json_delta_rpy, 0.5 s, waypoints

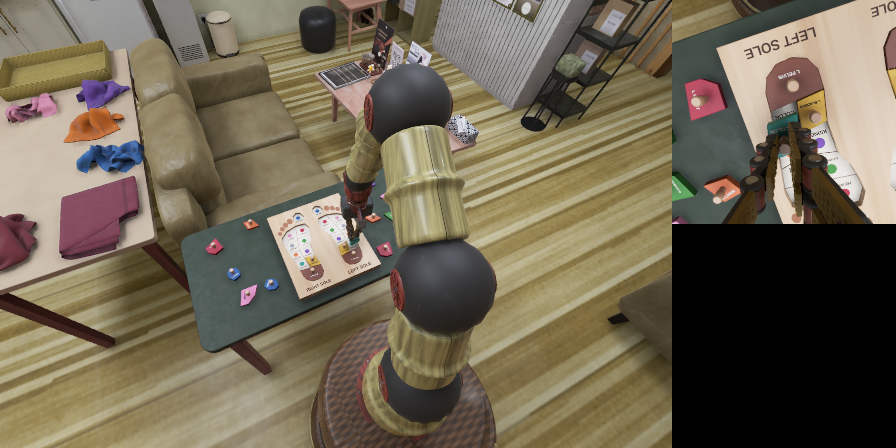R 495 -183 86, 0 0 -100, 34 94 0, 10. Base. Camera 39 154 967, 49 -28 -83, -50 -87 0

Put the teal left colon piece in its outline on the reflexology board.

{"arm": {"position": {"x": -4.3, "y": 6.0, "z": -14.2}, "rotation": {"roll": 0.0, "pitch": 0.0, "yaw": 3.2}, "grip": 0.05}, "base": {"forward": -0.1, "left": 0.2, "turn_left": 0.0}}
